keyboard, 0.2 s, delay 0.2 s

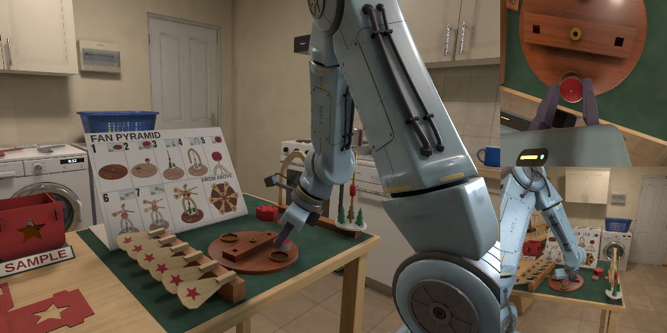R 80 292 697, -45 88 16, 34 0 94, 36. Camera 1208, 0 19 98, 100 -1 0

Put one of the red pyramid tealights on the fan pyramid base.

> a1 s1 x3
